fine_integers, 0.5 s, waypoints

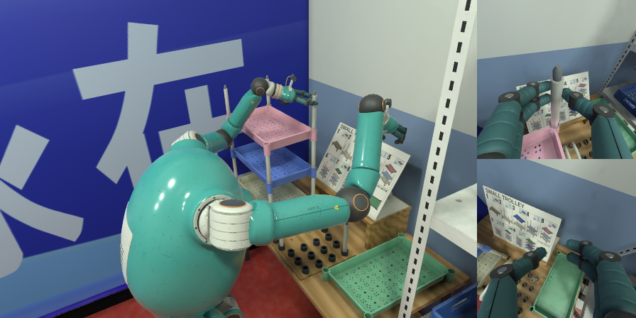R 702 -7 1123, 63 32 -71, 55 -83 11, 31, tips 0 -25 145, 12 23 146, -12 24 147. L 603 337 1171, 90 -23 -38, -26 -97 -2, 13, tips 0 15 145, 12 -15 146, -12 -15 147. Base. Camera -77 -849 1660, 24 85 -48, 94 -32 -10
70153,-651,112324,-26603,-8591,-11416,3078,0,-2461,14523,1152,2297,14622,-1151,2356,14680,60290,33704,117087,24858,-3491,16701,1283,0,1525,14500,1151,-1473,14565,-1151,-1463,14655,0,0,0

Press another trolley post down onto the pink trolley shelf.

70149,-650,112336,-26603,-8592,-11420,3128,0,-2477,14523,1152,2331,14549,-1152,2391,14689,60283,33745,115596,24914,-3464,16605,0,0,125,13901,1152,-474,14265,-1151,-261,14155,6,-4,-1
